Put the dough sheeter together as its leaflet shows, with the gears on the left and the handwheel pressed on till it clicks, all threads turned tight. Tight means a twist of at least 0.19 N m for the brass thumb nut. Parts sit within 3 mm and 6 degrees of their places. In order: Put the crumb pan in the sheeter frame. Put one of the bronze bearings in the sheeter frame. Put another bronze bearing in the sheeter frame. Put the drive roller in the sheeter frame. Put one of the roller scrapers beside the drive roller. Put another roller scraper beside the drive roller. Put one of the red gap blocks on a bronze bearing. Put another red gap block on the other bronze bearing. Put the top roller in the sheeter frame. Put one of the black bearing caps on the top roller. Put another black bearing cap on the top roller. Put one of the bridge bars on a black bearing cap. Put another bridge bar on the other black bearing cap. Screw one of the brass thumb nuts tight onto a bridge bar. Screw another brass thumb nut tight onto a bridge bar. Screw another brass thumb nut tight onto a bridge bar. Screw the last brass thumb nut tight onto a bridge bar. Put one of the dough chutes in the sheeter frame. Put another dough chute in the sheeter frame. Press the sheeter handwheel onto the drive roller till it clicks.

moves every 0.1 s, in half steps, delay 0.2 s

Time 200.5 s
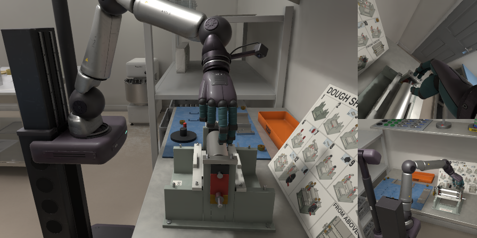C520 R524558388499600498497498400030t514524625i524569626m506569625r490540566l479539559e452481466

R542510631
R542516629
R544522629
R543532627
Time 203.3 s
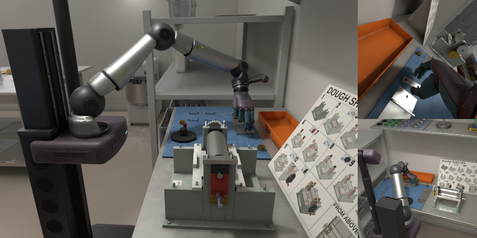C520 R564599498500600500500500400030t514524625i524569626m506569625r490540566l479539559e482512503

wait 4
R499498496
hold
hold
R497506497e506502494
R494514495
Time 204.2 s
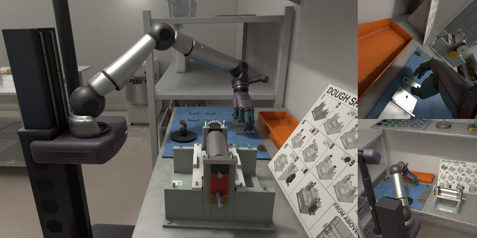C520 R564599498500600500500500400030t514524625i524569626m506569625r490540566l479539559e482512503

R494522495501498502500
R495526497
R498522499500500500500
R498518499
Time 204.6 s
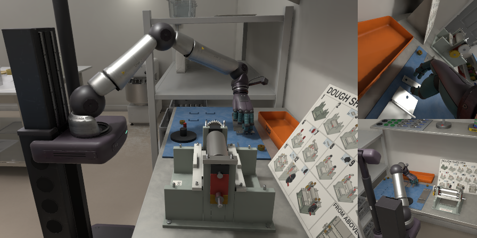C520 R563602497500600500501500400030t514524625i524569626m506569625r490540566l479539559e483512502

R498510499
R498504499500500500500
Rt501500499
hold
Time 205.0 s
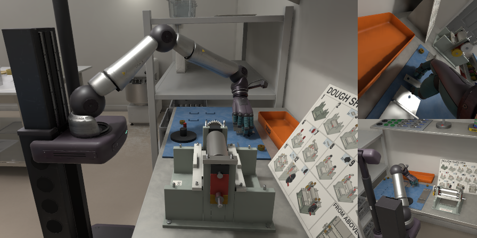C520 R563604498500600500501500400030t514524624i524569626m506569625r490540566l479539559e484513503

hold
Ri499501500
Rt500511500i500495500m500490500
R498500501i500490500
Rt500503499i500497499m500499499
R499502502t501507498i499496499m500498498r500500497l500500498
Rt501510496i499496498m499495497
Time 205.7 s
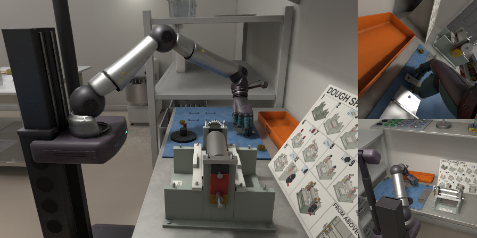C520 R563604498500600500501500400017t515530625i524563626m507562626r490540566l479539559e484514503

Rr500500497l501500497
R496500501i499494498m500494498r500500497
Rt501509498i499494499r500500497l501500498
Rr500500497l500500498
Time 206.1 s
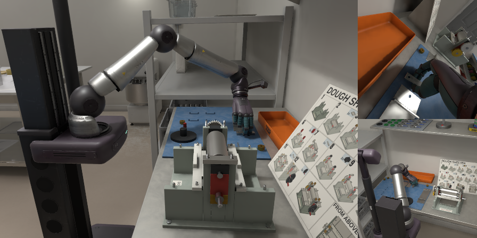C520 R563604498500600500501500400016t515532623i524563625m506563625r490540563l479539557e484514503

Rr500500497l500500498
hold
R498500499t500510497i499494498m499494498r500501498l500501498
hold
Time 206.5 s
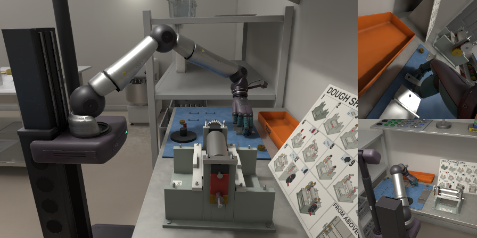C520 R563604498500600500501500400016t515531624i524562625m506562625r491540559l479540553e484514503

R498498499
R498496499r499501499l500501499
R496484495
R494470487
R485452471t501511497r500501499l500501499
R475442453500502500500
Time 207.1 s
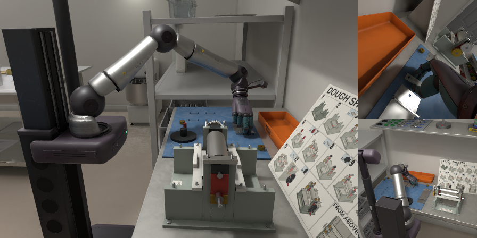C520 R563604498499600500501500400016t515531624i523562625m506562625r490541557l479541552e483513503

R462432432
R453426416500504500500r500501499
R448422405
R444420400500504500500
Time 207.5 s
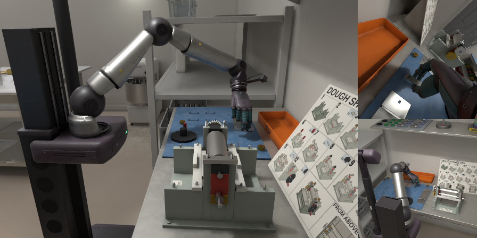C520 R559594490499600500500500400016t515531624i523562625m506562625r490542556l478542551e477503498

R444420398
R444420398500504500500
R444420398500504500500
R444420398
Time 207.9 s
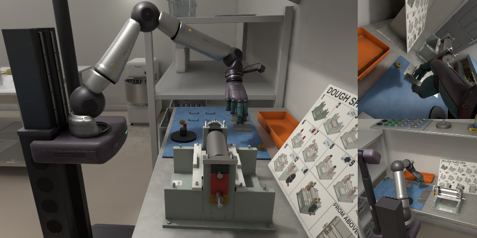C520 R550581474500600500498500400016t515531624i523562625m506562625r490543556l478542551e466491490

R444420398500504500500
R444420398
R444420398500504500500
R443420396498504501500
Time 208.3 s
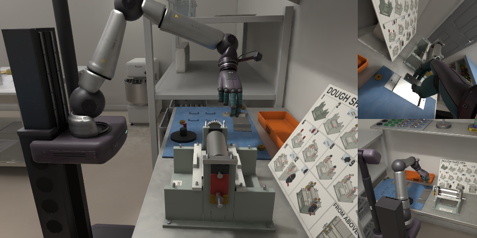C520 R541568457500600500496500400016t515531624i523562625m506562625r490543556l478542551e455483482

R444426400498504501500
R445438404500504500500
R450464411500504500500
R456492419
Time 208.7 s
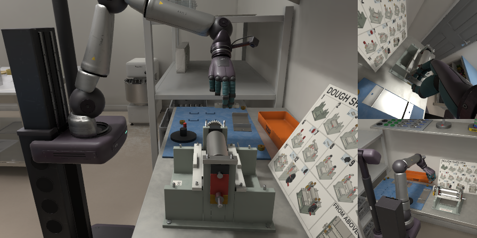C520 R532555440500600500494500400016t515531624i523562625m506562625r490543556l478542551e445479476

R464520436
R473534454500502500500t500511497m500495498
R480536470
R488530483
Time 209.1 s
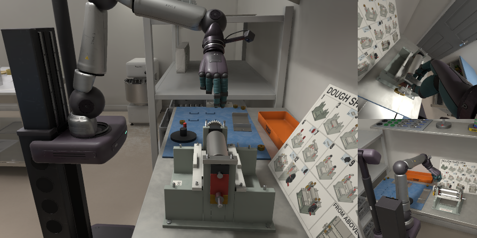C520 R526554429500600500493500400016t515531624i523562625m506562625r490543556l478542551e441478473

R495518491
R496510495
hold
hold
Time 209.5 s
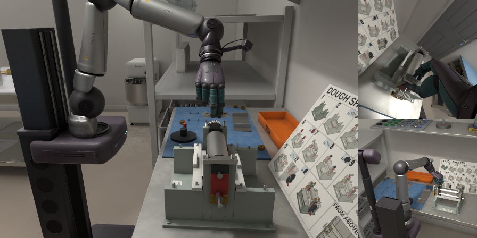C520 R523559425500600500492500400016t514531624i523562625m506562625r490543556l478542551e442478473

hold
hold
R498502499496498501500
R498506501494496502500
R498508501
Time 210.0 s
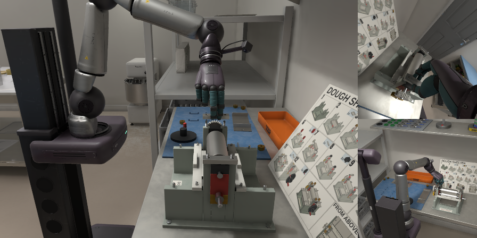C520 R523560425500600500492500400016t514531624i523562625m506562625r490543556l478542551e442478473

R498510501
R498512499
R498512499
R498512499
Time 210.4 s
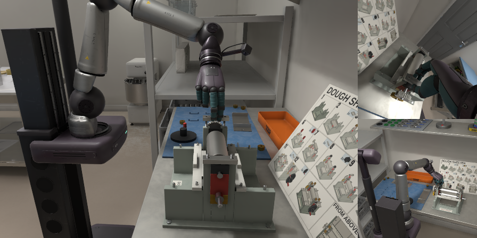C520 R523562425499600498494498400016t514531624i523562625m506562625r490543556l478542551e443478473

R498512499
R498512499
R498510499
R498510499
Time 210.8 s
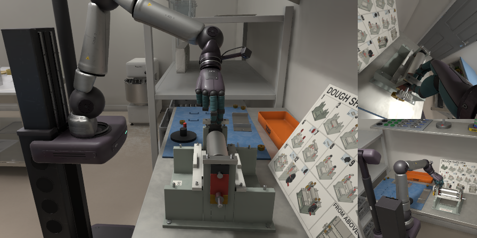C520 R523564425499600498494498400016t514531624i523562625m506562625r490543556l478542551e443478474

R498510499
R498508499
hold
hold
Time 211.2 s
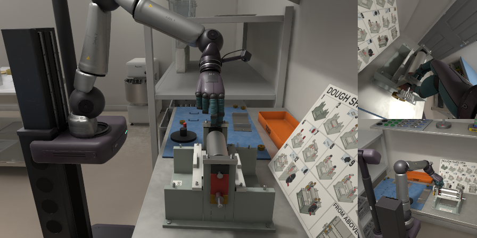C520 R523566425499600498494498400016t514531624i523562625m506562625r490543556l478542551e444479474

hold
Rt500508498i500496499m500496499
Rt500503500i500499500m500499500
Rt500499500i500501500m500501500
Rt500497500i500503500m500503500
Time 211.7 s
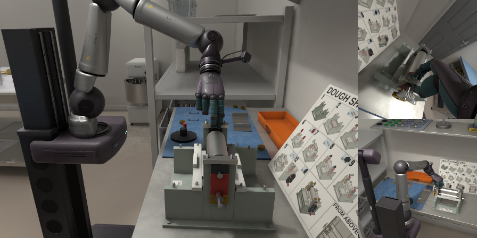C520 R523566425499600498494498400017t514531624i524562625m506562625r490543556l478542551e445479474

Rt500496500i500504500m500504500
hold
Ri500503500m500503500r500498502l500499501
Rt501498500m500502500r500498506l501498505
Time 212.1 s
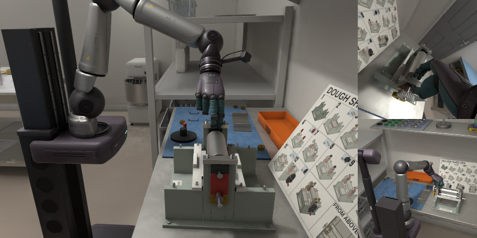C520 R523566425499600498494498400024t514527624i524566625m506566625r490543556l478542551e444479474

Rm500502500r500499505l500499503
Ri500501500r500500503l500498505
Rr500500502l500499504
Rr500500502
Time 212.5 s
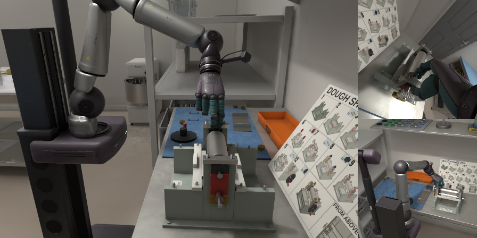C520 R523566425499600498494498400028t515525624i524568625m506569625r490541561l478540555e444479474

R498498499r500500502
Rr500500502l501500501
Rr500500502l501500501
Rr500500502
Rr500500502
hold
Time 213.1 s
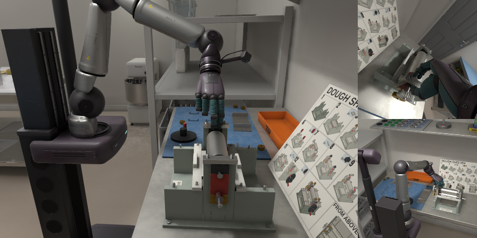C520 R523566425499600498494498400029t515525624i524568625m506569625r490541565l479539559e444479474

hold
R501480504t500496500i500504500m500504500
R507460508500498500500
R523444520500496500500
R537444531500494500500
R553464544502492499500
